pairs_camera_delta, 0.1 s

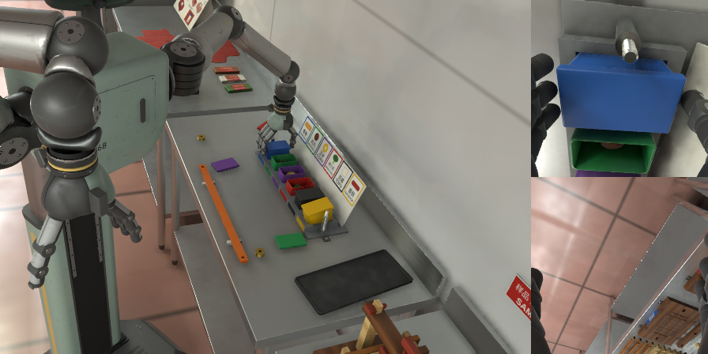R -259 104 757, -11 81 58, 63 -40 67, 126, tips 0 -75 145, 23 74 147, 0 74 147, -23 74 147. L 43 -114 1952, -11 80 59, 92 -13 36, 103, tips 0 61 145, 23 -59 147, 0 -59 147, -23 -59 147. Base. Camera 1101, 11 -81 -58

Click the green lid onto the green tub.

R: position x=+0 y=+0 z=+0 | L: position x=+3 y=-10 z=-21 rotation rx=+0.0 ry=-1.8 rz=-1.4 grip=-1 thumb thumb_x=+0 thumb_y=-2 thumb_z=+0 index index_x=+0 index_y=+1 index_z=+0 middle middle_x=+0 middle_y=+1 middle_z=+0 ring ring_x=+0 ring_y=+1 ring_z=+0 | base forward=+0 left=+0 turn_left=+0.0
